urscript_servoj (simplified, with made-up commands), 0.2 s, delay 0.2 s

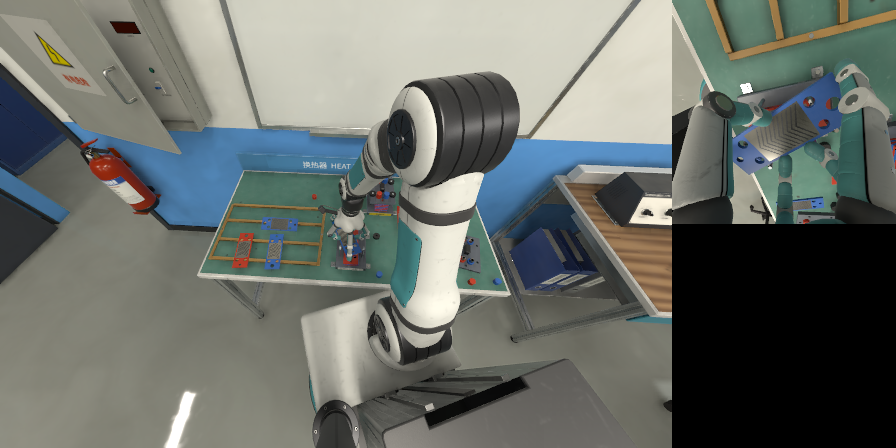R joints 1 14 134 3 32 82, 433 2 117, 0 3 -100, 7 -100 -3, 53, tips 0 -35 138, 90 -29 145, 19 29 138, -19 29 138, -89 -29 145. Torso joints 692. Base. Camera 11 167 828, 56 -16 -82, -27 -96 0
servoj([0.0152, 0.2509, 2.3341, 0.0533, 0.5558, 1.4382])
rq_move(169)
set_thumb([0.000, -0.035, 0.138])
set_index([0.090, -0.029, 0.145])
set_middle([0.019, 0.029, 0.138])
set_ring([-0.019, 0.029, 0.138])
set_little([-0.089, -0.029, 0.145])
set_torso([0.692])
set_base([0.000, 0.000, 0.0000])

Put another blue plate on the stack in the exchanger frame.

servoj([0.0782, 0.2420, 2.3507, 0.0529, 0.5419, 1.7668])
rq_move(194)
set_thumb([0.000, -0.021, 0.130])
set_middle([0.018, 0.019, 0.135])
set_ring([-0.018, 0.019, 0.135])
set_base([0.000, 0.000, 0.0002])
